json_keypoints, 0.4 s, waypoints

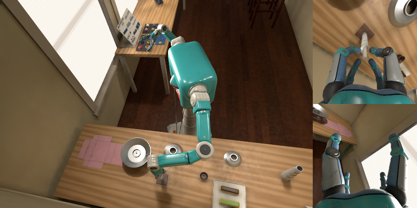R 271 -424 448, 85 51 -17, 51 -86 -2, 126, tips 0 -73 123, 72 0 123, 0 72 123, -72 0 123. L 389 572 214, 0 0 -100, -38 -93 0, 31, tips 0 22 123, 22 0 123, 0 -22 123, -22 0 123. Base. Camera 284 909 1456, 1 -57 -82, -97 19 -15
{"right": {"points": [169.7, -484.8, 468.4, 233.9, -361.4, 448.9, 308.4, -487.0, 446.2], "thumb": [0.0, -72.6, 123.2], "index": [72.4, 0.0, 123.3], "middle": [0.0, 72.4, 123.3], "ring": [-72.4, 0.0, 123.3]}, "left": {"points": [389.3, 571.6, 333.7, 379.3, 548.1, 213.7, 398.3, 595.2, 213.6], "thumb": [0.0, 22.3, 123.1], "index": [21.8, 0.0, 122.8], "middle": [0.0, -21.8, 122.8], "ring": [-21.8, 0.0, 122.8]}, "base": [0.0, 0.0, 0.000]}

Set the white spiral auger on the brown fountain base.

{"right": {"points": [169.9, -484.8, 468.4, 234.0, -361.3, 448.8, 308.6, -487.0, 446.2]}, "left": {"points": [389.3, 571.7, 333.9, 381.4, 553.4, 213.9, 396.2, 590.0, 213.9], "thumb": [0.0, 15.9, 122.7], "index": [15.6, 0.0, 122.9], "middle": [0.0, -15.6, 122.9], "ring": [-15.6, 0.0, 122.9]}}
